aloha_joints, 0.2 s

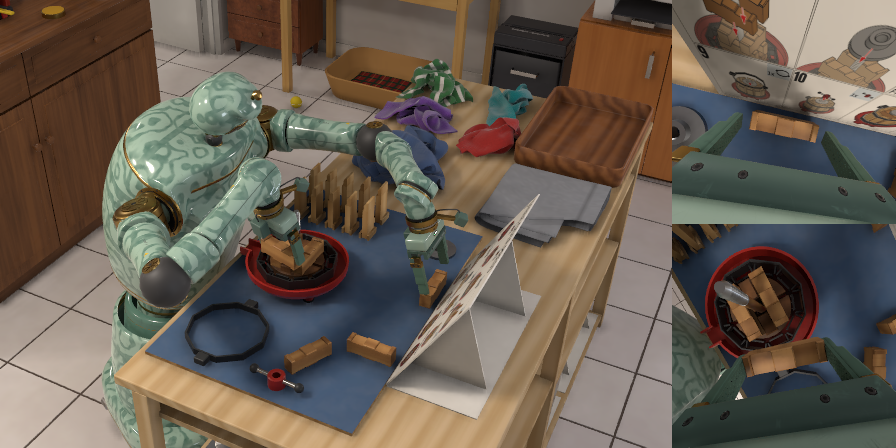R joints 128 47 -73 129 -101 109 -22, 423 -123 150, 7 25 -97, 96 -26 0, 99. L joints 118 8 -87 61 -133 108 19, 709 51 68, 26 2 -96, 2 -100 -1, 110. Torso joints 116. Base. Camera 1235 -1454 1297, -37 73 -57, 89 46 1
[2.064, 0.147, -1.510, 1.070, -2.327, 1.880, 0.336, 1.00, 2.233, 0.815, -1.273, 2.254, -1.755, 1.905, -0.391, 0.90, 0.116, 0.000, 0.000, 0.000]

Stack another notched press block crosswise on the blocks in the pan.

[2.064, 0.148, -1.509, 1.072, -2.327, 1.880, 0.337, 1.00, 2.234, 0.753, -1.267, 2.234, -1.739, 1.897, -0.427, 0.81, 0.116, 0.000, 0.000, 0.000]
